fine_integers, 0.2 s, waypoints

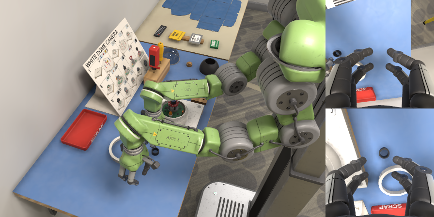R 455 96 83, -1 -1 -100, 14 99 -1, 53, tips 18 -34 147, 18 35 147, -18 34 146, -18 -34 147. L 435 326 169, 0 0 -100, 26 97 0, 27, tips 19 22 147, 18 -22 146, -18 -21 146, -18 22 147. Base. Camera 195 798 1042, 21 -66 -72, -95 -32 2
45473,9621,8331,-2174,-31291,121,5297,1837,-3443,14661,1842,3454,14674,-1842,3405,14635,-1842,-3408,14705,43468,32648,16887,4115,31129,-43,2737,1868,2171,14667,1842,-2167,14626,-1842,-2112,14635,-1842,2159,14662,0,0,0

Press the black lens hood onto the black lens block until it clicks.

45946,10579,6790,1051,-31369,-3,5244,1837,-3424,14658,1842,3467,14669,-1842,3438,14673,-1842,-3357,14699,43471,32535,16919,4115,31131,-55,2749,1866,2250,14645,1842,-2178,14572,-1842,-2072,14636,-1842,2135,14663,16,-17,-2
